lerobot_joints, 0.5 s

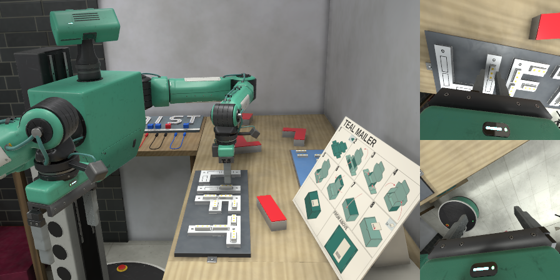R joints -24 87 50 109 97 -116 19, 405 -564 222, 0 0 -100, 0 -100 0, 110. L joints 88 31 -90 116 88 -90 102, 479 70 58, 1 0 -100, 29 -96 0, 23. Torso joints 517. Base. Camera 862 -1034 606, -35 87 -34, 93 35 -4
{"right_j1.pos": -24.0, "right_j2.pos": 87.5, "right_j3.pos": 50.4, "right_j4.pos": 108.9, "right_j5.pos": 96.7, "right_j6.pos": -115.7, "right_j7.pos": 18.9, "right_grip.pos": 100, "left_j1.pos": 88.2, "left_j2.pos": 31.0, "left_j3.pos": -89.6, "left_j4.pos": 116.2, "left_j5.pos": 87.7, "left_j6.pos": -90.2, "left_j7.pos": 101.8, "left_grip.pos": 21, "t1.pos": 517.3, "forward.pos": 0.0, "left.pos": 0.0, "turn_left.pos": 0.0}

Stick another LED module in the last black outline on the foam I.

{"right_j1.pos": -23.9, "right_j2.pos": 87.5, "right_j3.pos": 50.4, "right_j4.pos": 108.8, "right_j5.pos": 96.7, "right_j6.pos": -115.7, "right_j7.pos": 18.8, "right_grip.pos": 100, "left_j1.pos": 90.6, "left_j2.pos": 42.8, "left_j3.pos": -88.6, "left_j4.pos": 112.5, "left_j5.pos": 90.5, "left_j6.pos": -91.3, "left_j7.pos": 86.3, "left_grip.pos": 26, "t1.pos": 516.4, "forward.pos": 0.0, "left.pos": 0.0, "turn_left.pos": 0.0}
